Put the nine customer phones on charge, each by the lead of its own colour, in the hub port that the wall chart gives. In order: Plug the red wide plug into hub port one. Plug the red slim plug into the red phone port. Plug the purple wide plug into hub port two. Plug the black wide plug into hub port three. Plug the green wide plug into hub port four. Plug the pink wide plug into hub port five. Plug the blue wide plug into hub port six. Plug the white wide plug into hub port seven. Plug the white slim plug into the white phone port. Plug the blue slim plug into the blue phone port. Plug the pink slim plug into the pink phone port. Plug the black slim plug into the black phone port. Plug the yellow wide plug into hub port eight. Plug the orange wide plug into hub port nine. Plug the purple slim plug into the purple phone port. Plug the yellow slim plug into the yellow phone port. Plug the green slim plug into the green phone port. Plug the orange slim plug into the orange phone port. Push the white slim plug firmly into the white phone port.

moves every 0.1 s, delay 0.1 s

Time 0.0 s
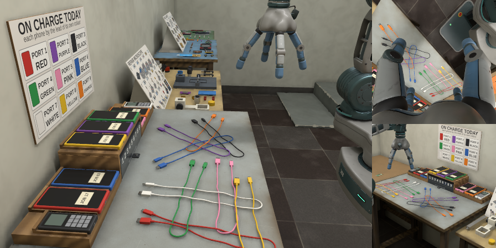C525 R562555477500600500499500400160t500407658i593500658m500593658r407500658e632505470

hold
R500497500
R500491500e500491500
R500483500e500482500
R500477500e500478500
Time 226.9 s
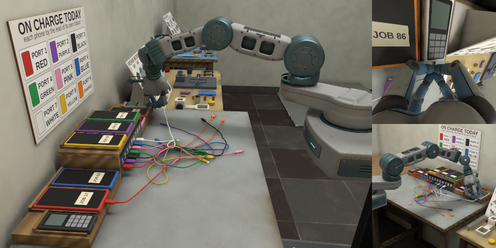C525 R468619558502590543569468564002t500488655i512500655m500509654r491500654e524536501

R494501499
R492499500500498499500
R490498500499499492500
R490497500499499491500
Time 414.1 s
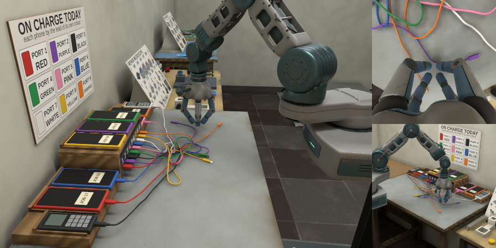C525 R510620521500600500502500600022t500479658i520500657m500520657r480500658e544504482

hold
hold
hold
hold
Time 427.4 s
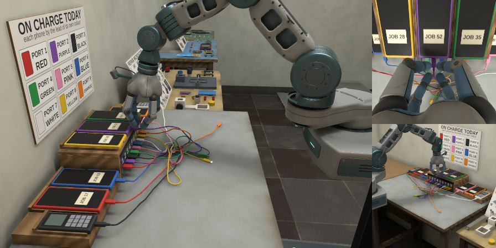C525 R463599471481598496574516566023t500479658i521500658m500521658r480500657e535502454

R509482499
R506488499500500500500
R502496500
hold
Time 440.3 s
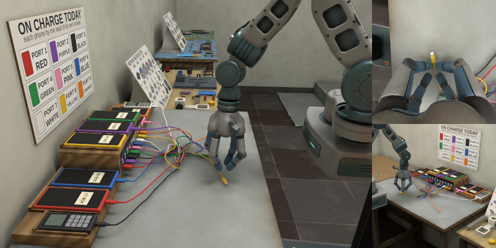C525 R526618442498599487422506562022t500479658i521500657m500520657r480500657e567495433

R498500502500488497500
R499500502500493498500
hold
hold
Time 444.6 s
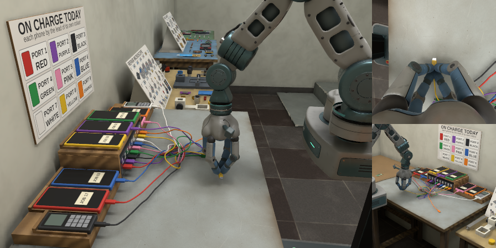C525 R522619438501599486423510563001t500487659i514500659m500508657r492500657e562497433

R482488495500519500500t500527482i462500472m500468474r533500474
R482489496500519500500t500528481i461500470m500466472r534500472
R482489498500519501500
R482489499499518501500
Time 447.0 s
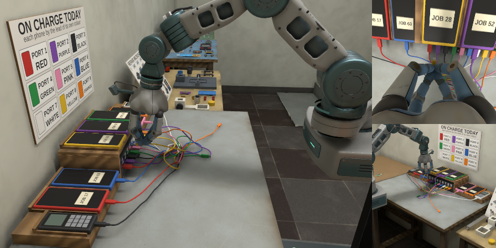C525 R468602447484599500570511571002t500487659i514500659m500508657r492500657e542505434

Rt500522487i470500480m500475482r525500482
hold
hold
Rm500476483
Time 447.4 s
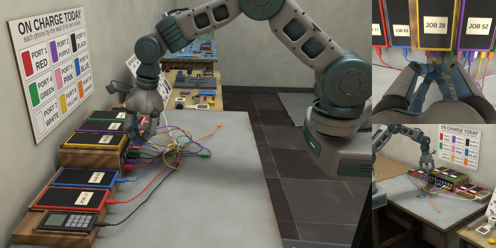C525 R466602448484599501573512568001t500487659i514500659m500508656r492500657e540506434

R499500500
R494499500500501501500
R490499501500502501500
R490499501
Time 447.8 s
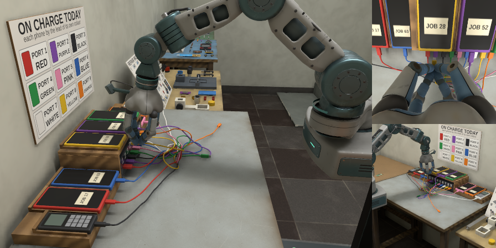C525 R465602448483599501573512567002t500487659i514500659m500508657r491500657e540507434

R493499500500500501500
R496499500
R498500500
R498501500
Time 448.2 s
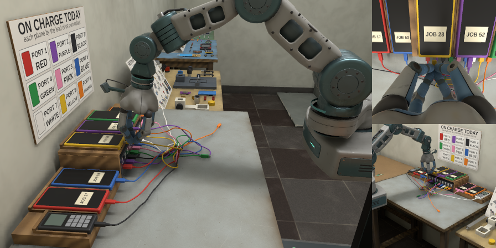C525 R462601448482598501574513566002t500487659i514500659m500508657r492500657e538508435

R498500500
Rt500524485i467500477m500472479r529500479
Rt500526483i464500474m500469476r532500476
Rt500524485i467500477m500472479r528500479
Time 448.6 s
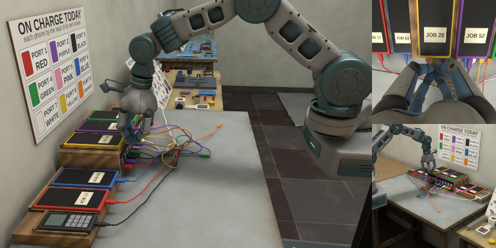C525 R461601448482598501574513567002t500488659i514500659m500508657r491500657e538508435

Rt500523486i468500479m500473481r527500481
R499500500t500525484i465500475m500470478r530500478
R498500500t500527482i462500472m500467474r533500474
R497500500t500528481i461500470m500466473r534500473
R496500501
hold
R496501501
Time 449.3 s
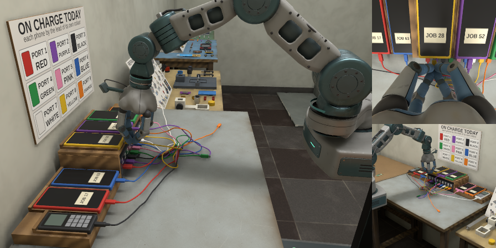C525 R461601448482598501574512567002t500488659i514500659m500508657r491500657e537508435

R495501500
hold
hold
hold
R496501500500500503500
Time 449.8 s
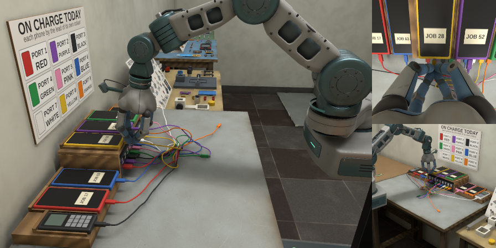C525 R461601448482598501574512566002t500488659i514500659m500508657r491500657e537509435

R496503499501500508500
R495502499501500506500
R494500498500500498500
R492498498499500491500
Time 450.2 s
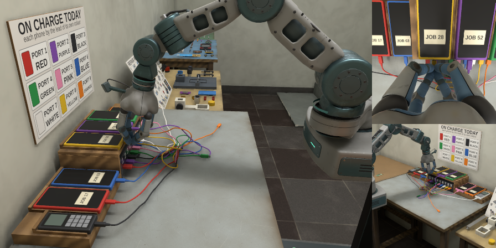C525 R461602448477597502573516566002t500488659i514500659m500508657r491500657e539507434

R492497498499500489500
hold
R498501499500499504500
R498502499500499508500
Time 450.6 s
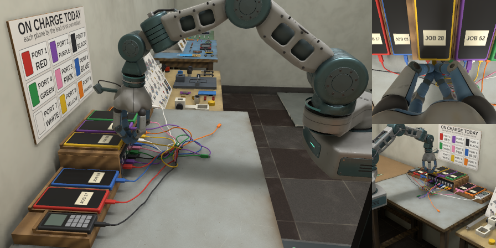C525 R459601448489599501575507566002t500488659i514500659m500508657r491500657e533511436

R498502499500499505500
R497501499
hold
hold
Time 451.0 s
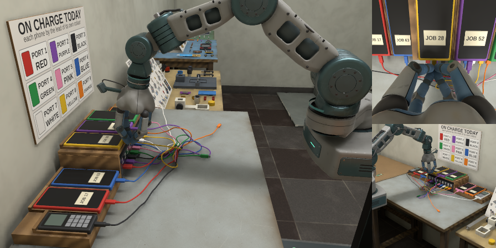C525 R460601448483598502574512566002t500488659i514500659m500508657r491500657e536509435

R499500499
R499500498
R500500498t500520487i470500480m500476482r525500482
Rt500505494i490500492m500495494r505500494
Rt500494498i504500498m500510500r491500500
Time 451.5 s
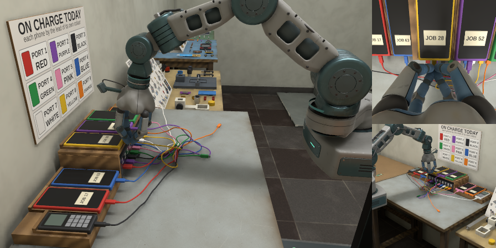C525 R460601448482598502574512566002t500487659i514500659m500508657r491500657e536509435

Rt500492500i506500499m500512502r488500502
R502497498t500492501i507500500m500513503r488500503
R503495499t500496501i506500501m500507502r493500502
R504492501i502500500m500502500
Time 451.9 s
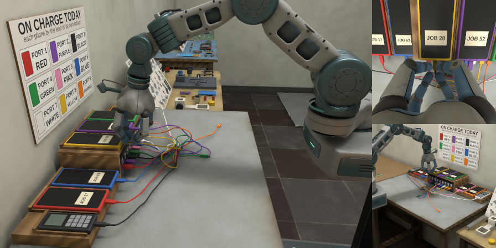C525 R460601447482598501574512567018t500480657i519500657m500518657r482500657e537508435

R505488500t500501500
R508483500i499500500
R510482499i499500500
R506488500i499500500
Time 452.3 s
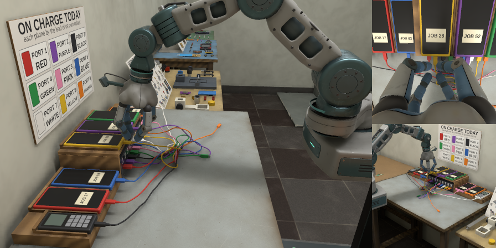C525 R462596447482598501574513567021t500480657i521500657m500520657r480500658e540505434

hold
hold
R500500500
R501499500r502500499
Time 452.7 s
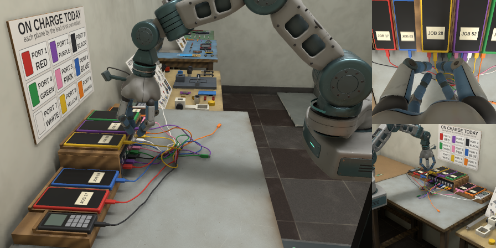C525 R464593447482598501574513566020t500480657i520500657m500520657r480500658e542503434

R506500503501496499500t500503499i495500498m500495498r507500497
R511500506502491499500t500501500i499500500m500501500r501500499
R516499509502487499500t500503498i496500498m500496498r504500498
R519499511503484498500t500499500i501500501m500502501r497500501
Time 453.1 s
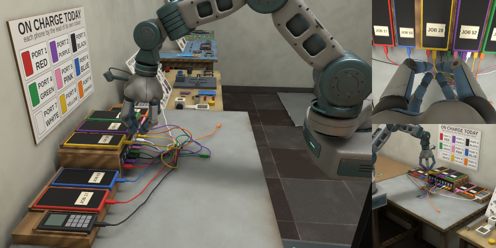C525 R466593449483599502569511571017t500482657i518500656m500518656r483500656e543502434

R521501512503482498500t500499501m500501501r498500501
R521503512504482498500
R522505512504483498500
R521506511504483499500
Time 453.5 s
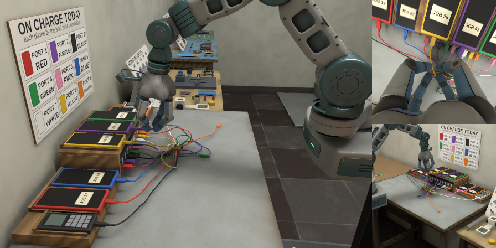C525 R475593454484599502549506587019t500481657i519500657m500519657r481500657e548499435

R521507512503482499500
R521507512504482499500
R521508512504483499500
R522509511504483500500
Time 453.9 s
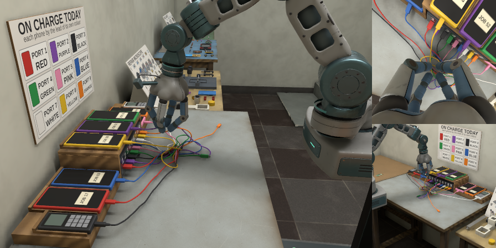C525 R484596459485599504525500597019t500481658i519500657m500519657r481500657e553496436

R521510511504482500500
R521510511504482500500
R521511511504483500500e510499502
R522512512503483501500e511500503
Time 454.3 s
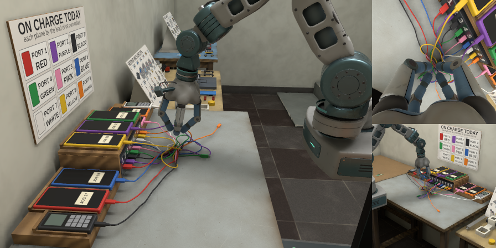C525 R493601463483598505498494600019t500481658i519500657m500519657r481500657e558494437

R522513511503483501500
R521513512504482501500
R521515512504482501500
R521516511503483502500
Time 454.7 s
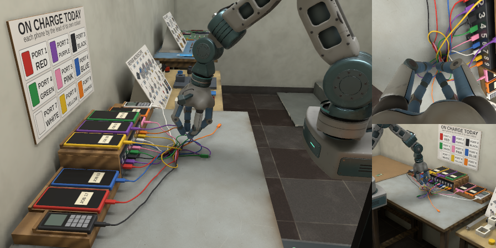C525 R502606468480598506472489595019t500481658i519500657m500519657r481500657e562494439

R521517511503483502500
R520518511503484502500
R516515509502487502500
R512511507501490501500
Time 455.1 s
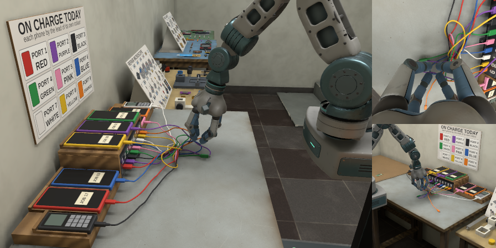C525 R511613473476597505450483585019t500481658i519500657m500519657r481500657e564494444

R507506504
R502502501500498500500
hold
hold
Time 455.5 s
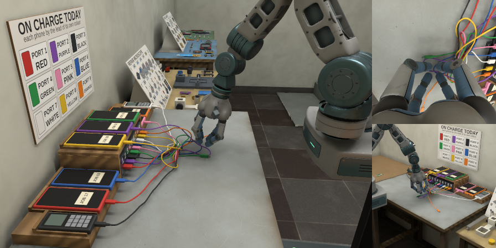C525 R514617475474597503442482579019t500481658i519500657m500519657r481500657e564495447

R499506493
R498511486
R498512486501501500500
R499509491
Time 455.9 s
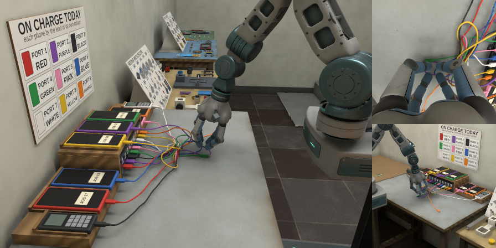C525 R514619472475597503442482579019t500481658i519500657m500519657r481500657e563496446

R499507495
R499507498
R500506500
R501505500
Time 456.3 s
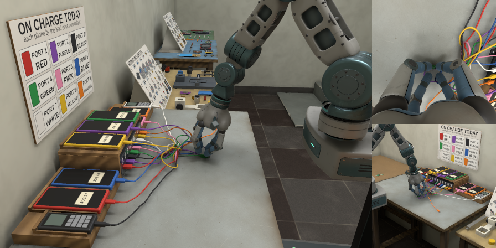C525 R513623469474597504442481580019t500481658i519500657m500519657r481500657e561498446

R500503500
hold
hold
hold
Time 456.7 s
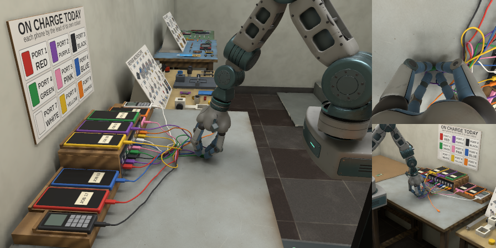C525 R513624469474597504442481580019t500481658i519500657m500519657r481500657e560499447

Rt500506499i495500500m500496500r504500500
hold
Rt500505500i495500500m500495500r504500500
Rt500504500i495500500m500495500r504500500
Rt500504500i495500500m500495500r504500500
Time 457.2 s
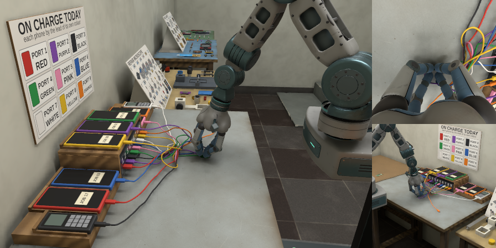C525 R513624469474597504442481580010t500487657i514500658m500515657r485500657e560499447

Rt500505500i495500500m500495500r504500500
Rt500505500i494500500m500495500r504500500
Rt500506500i493500499m500494500r505500500
Rm500494499r506500500
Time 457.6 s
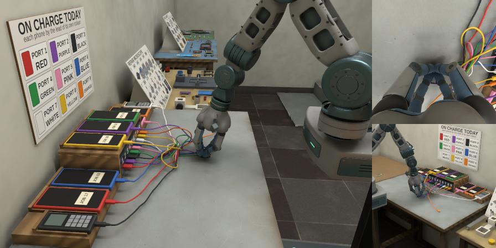C525 R514624469475597504442481580003t500489659i512500659m500512658r487500658e560499447

Rr507500499
R500501501t500510495i486500493m500488494r511500494
Rt500515491i478500487m500479488r519500488
Rt500521487i470500480m500471481r527500481
Rt500529480i458500467m500460468r539500469
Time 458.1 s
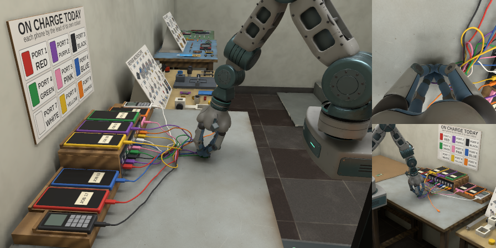C525 R514624469475597504442481580000t500491659i511500660m500510659r489500659e560498446

Rt500529480
hold
hold
R507501497500505500500
R515500494500510500500
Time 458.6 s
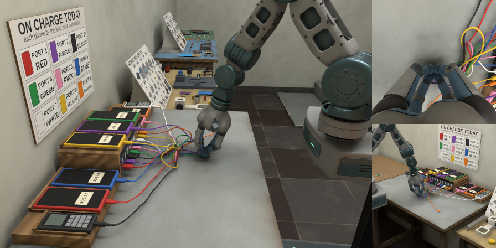C525 R514624469475597504442481580000t500491659i509500659m500508658r489500658e560498447

R519500491500512500500
R518500490500513501500t500527482i462500471m500465472r536500473
R516500489500514500500t500522487i469500480m500472481r529500481
R516500487500515500500t500517490i475500485m500478486r522500486
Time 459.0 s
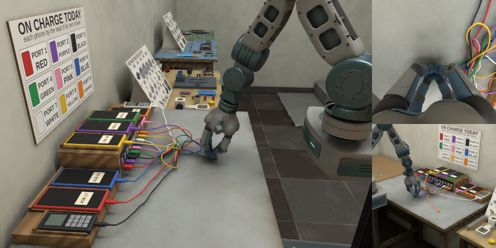C525 R520624466475596508457481588000t500491659i509500659m500508658r489500658e564496443

R515500487500515500500t500520488i472500482m500474483r526500483e509498485
R513500489500513500500t500522486i468500478m500471479r529500480
R508500493500508499500t500525484i464500474m500467476r533500477
Rt500524485i466500476m500469478r531500478
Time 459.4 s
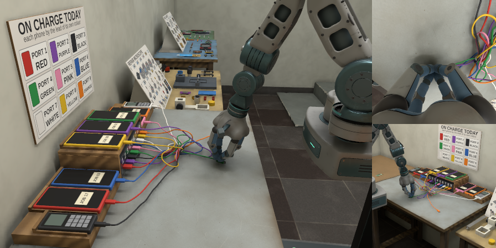C525 R527624461477596514477481595000t500491659i510500659m500509659r489500658e567495437

Rt500518490i474500484m500477485r523500486
Rt500516491i477500486m500480487r521500488
hold
hold
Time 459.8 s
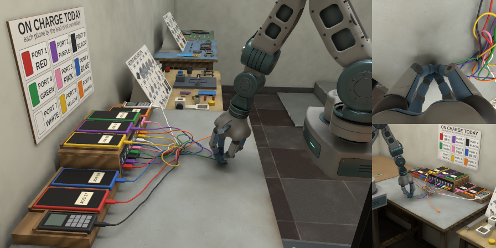C525 R527624460478596514479481596000t500491659i510500660m500509659r489500658e567495436

R501500500
hold
hold
hold
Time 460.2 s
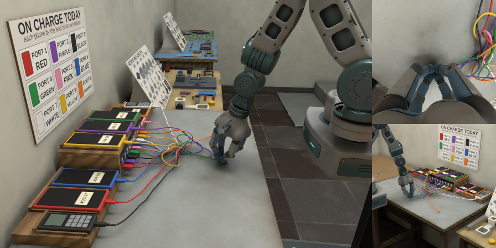C525 R527624460478596514479481596000t500491659i510500660m500509659r489500659e567495436

hold
hold
hold
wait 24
R501500499500501500500
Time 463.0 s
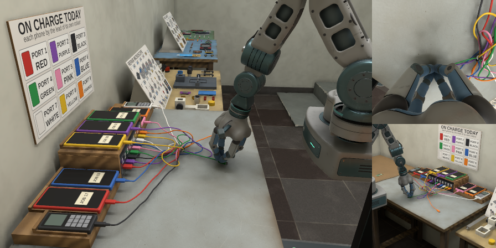C525 R527624460478597514479481596000t500491659i510500660m500509659r489500659e567495436

R504501492503506498500
R507501484506511495500
R508500478507513494500t500519489i473500483m500475484r524500485
R509500478507513494500t500521487i469500479m500472481r528500481
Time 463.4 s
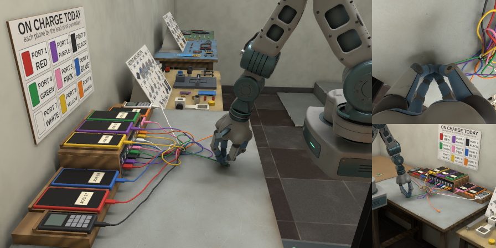C525 R529624457484596521488477597000t500491659i510500660m500509659r489500659e567495431

R508501480508513492500t500524485i466500476m500469478r531500478
R507501480509512490500t500526483i463500472m500466474r534500474
R505502480510510489500t500528481i460500469m500463471r537500471
R504502482510509488500t500529480i459500467m500462469r539500469
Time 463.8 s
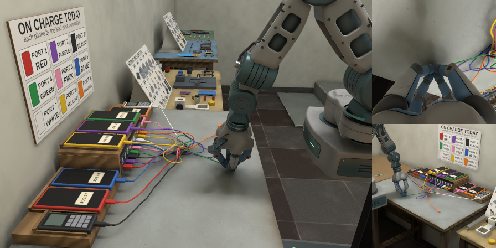C525 R532623449500594534502466594000t500491659i510500659m500508658r489500658e564498419

R503503483510508487500
R503503484509508487500
R503503484508508488500
R503503486507507489500
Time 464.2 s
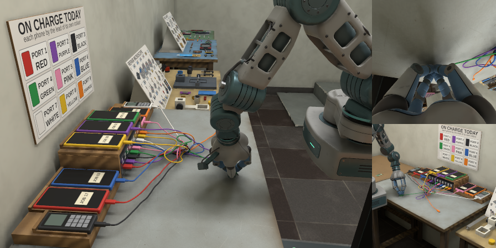C525 R533624443520586546506452587000t500491659i509500659m500508658r489500658e555505409

R503502491504504493500
hold
hold
hold
